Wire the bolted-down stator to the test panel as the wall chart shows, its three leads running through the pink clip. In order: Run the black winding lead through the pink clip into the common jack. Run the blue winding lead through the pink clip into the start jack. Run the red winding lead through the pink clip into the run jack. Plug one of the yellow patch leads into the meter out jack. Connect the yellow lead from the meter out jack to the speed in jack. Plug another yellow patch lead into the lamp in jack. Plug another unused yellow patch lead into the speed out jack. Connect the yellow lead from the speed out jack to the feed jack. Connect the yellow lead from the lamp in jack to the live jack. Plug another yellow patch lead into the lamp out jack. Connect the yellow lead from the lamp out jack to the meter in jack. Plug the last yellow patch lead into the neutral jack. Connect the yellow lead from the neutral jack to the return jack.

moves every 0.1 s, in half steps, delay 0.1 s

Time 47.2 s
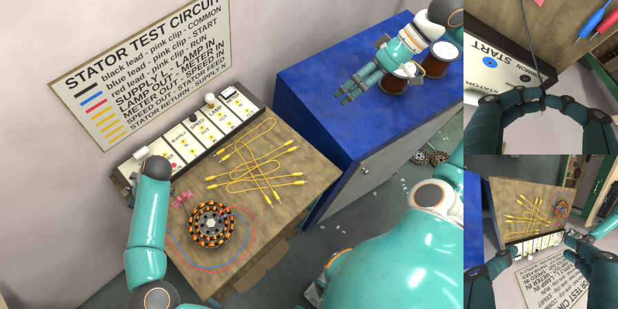C562 R563648369440578482451446432072t500455646i512544646m488544646e658645368 L423721335452587511474498403004t500514630i512494631m488493632e461657255

R454490489495484520500e468532535 Lt500486491i500509494m500517487
R450494485496482518500e463528536
R441490474500478518500e455518534
R440500469503476512500e446514534
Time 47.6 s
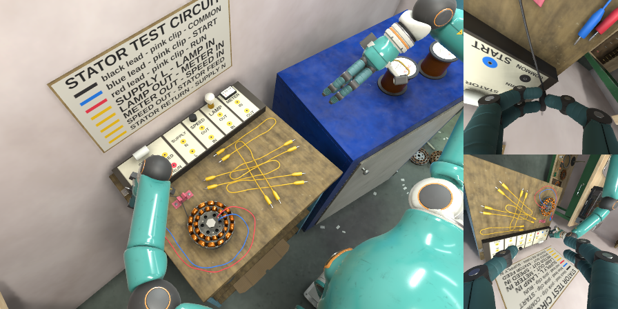C562 R553645367432567471468437429072t500455646i512544646m488544646e651652376 L423720335452587511474498403004t500514631i512494631m488493632e462656255

R436510463507474508500e439504531
R431526458513470504500e431502529
R431542454521466501500e429496524
R434556453526464497500e428486516
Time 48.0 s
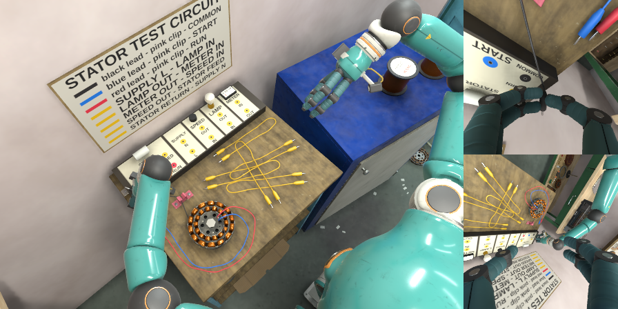C562 R539648359435565461487440421072t500455646i512544646m488544646e638654383 L423720335452587511474498403004t500515631i512495630m488493631e462656255

R443562453529464494500e429482510 Lt500485489i500507496m500515489
R452566453532462493500e430482507
R461568457532462493500e433480501
R468566460530464492500e437478497
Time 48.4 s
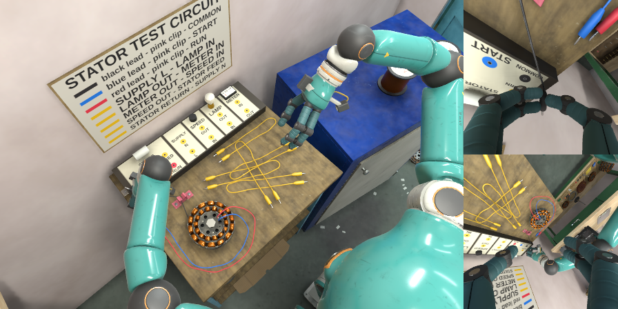C562 R526661349449576460509459409072t500455646i512544646m488544646e621650386 L423720335452587511474498403004t500515631i512495630m488493631e462656255

R473564465531466491500e444474493
R479558470530468492500e447474490
R486554473528470491500e452476488
R490548480526472492500e458476486
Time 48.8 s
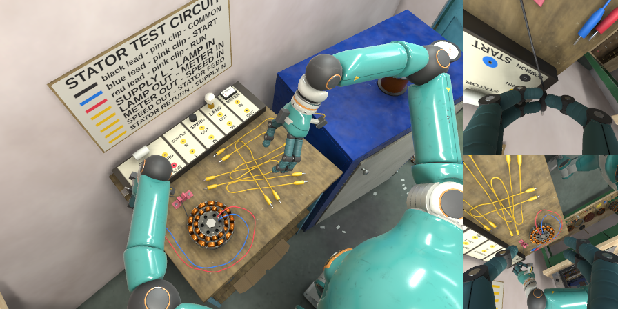C562 R520675341464588468532479408072t500455646i512544646m488544646e609645385 L423720335452587511474498403004t500515631i512495630m488493631e462656255

R492540485523476493500e464480487
R494534488520478494500e468482487
R498530490519482493500e473482487
R499524493516486494500e479482488
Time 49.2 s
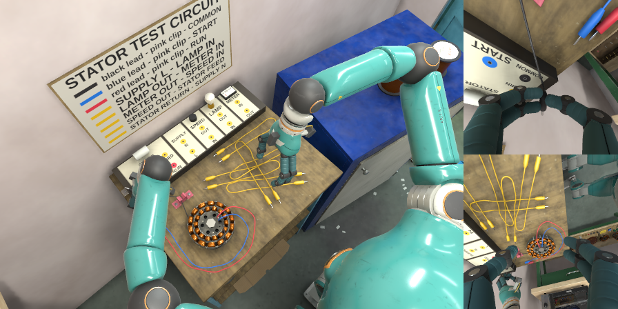C562 R518686337475595480550494414072t500455646i512544646m488544646e599640381 L423721335452587511474498403004t500515631i512495630m488493631e462656255

R497518496511488496500e485486490
R498512499508492497500e490490493
R500506500
hold
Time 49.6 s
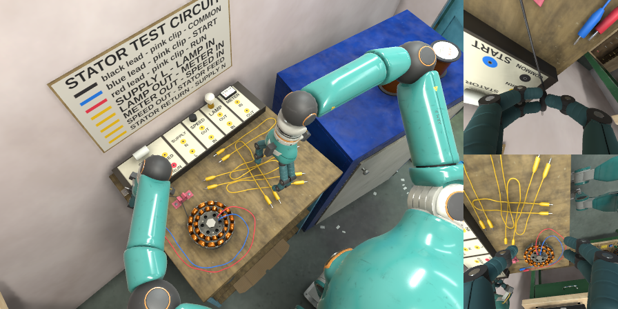C562 R518689337479597485556499417072t500455646i512544646m488544646e597637380 L423720335452587511474498403004t500515631i512495630m488493631e462656255

R500500500500498500500
Lt500484488m500515490
R500500500500500500500
R499502497
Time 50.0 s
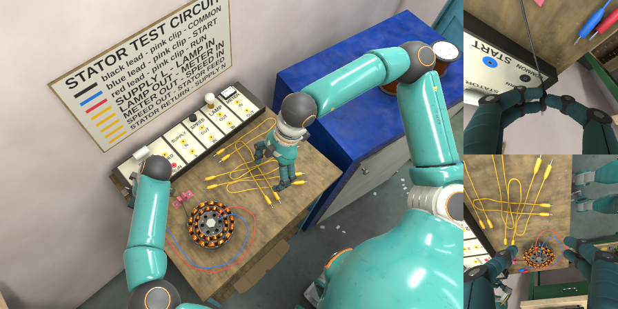C562 R518690337480597486557500418072t500455646i512544646m488544646e596637380 L423720335452587511474498403004t500515631i512495630m488493631e462656255

R492506485
R485514466
R474526443
R465534425
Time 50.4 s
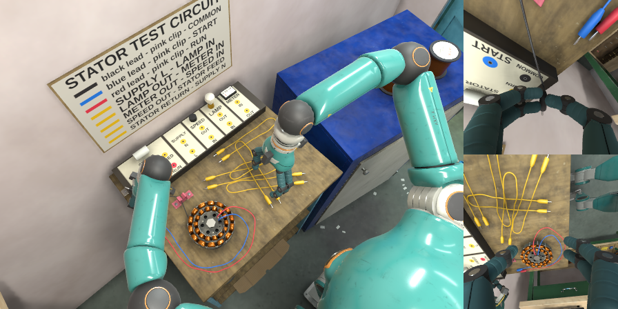C562 R516692332480597486557500418072t500455646i512544646m488544646e593637379 L423720335452587511474498403004t500515631i512494630m488493631e462656255

R463538416
R462536413e426492460
R461536415
R462536417499502502500
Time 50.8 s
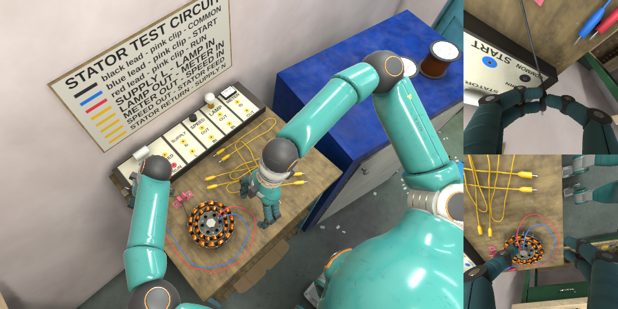C562 R507700313480597486557500418072t500455646i512544646m488544646e577636372 L423720335452587511474498403004t500515631i512494630m488493631e462656255

R465538430
R470538448
R478532467
R486524482
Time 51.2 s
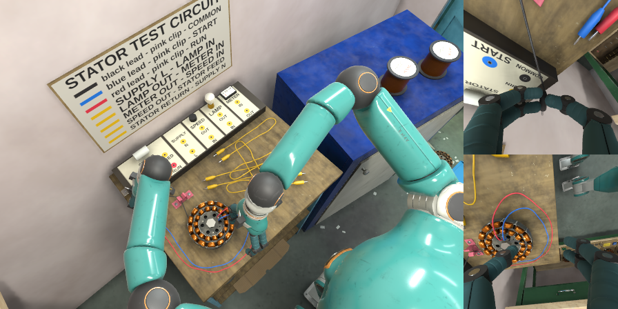C562 R500708300480597486557500418072t500455646i512544646m488544646e563638363 L423720335452587511474498403004t500515631i512494630m488493631e462656255

R494512495
R498504499
hold
Lt500484487i500506497m500514491
R500500500
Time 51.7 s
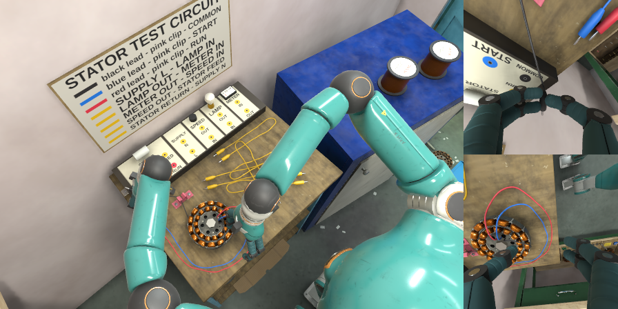C562 R499710298479597486556500417072t500455646i512544646m488544646e560639361 L423720335452587511474498403004t500515631i512494630m488493631e462656255

R498510504
R496524505
R495534506
R495538506
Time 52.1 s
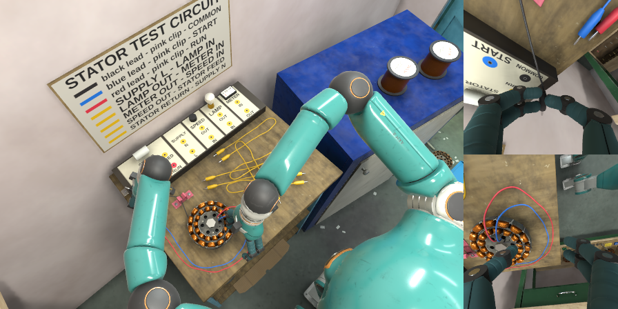C562 R498713299479597486557500418072t500455646i512544646m488544646e560641361 L423720335452587511474498403004t500514630i512494631m488493632e462656255

R496532503
R498520499
R495510491
R489504481
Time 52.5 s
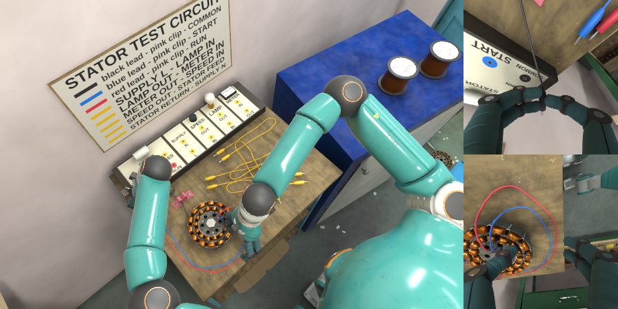C562 R497719299479597486557500418072t500455646i512544646m488544646e558644362 L423720335452587511474498403004t500514630i512494631m488493632e462656255

R485500475
R483498474
R480500477
R475500479
